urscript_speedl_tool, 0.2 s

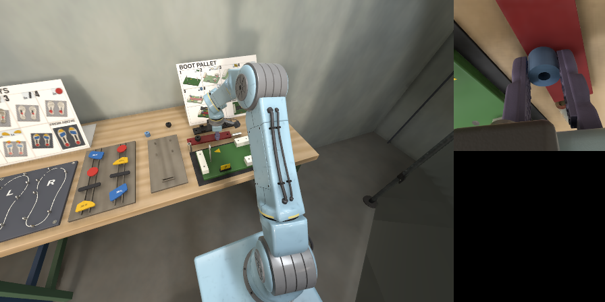R -45 563 625, 0 100 0, -8 0 100, 22. Camera 1448, 0 73 69, 100 0 0

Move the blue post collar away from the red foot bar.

speedl(in_tool([-0.036, 0.028, -0.052, 0.00, 0.00, 0.00]), a=5)
rq_move(255)
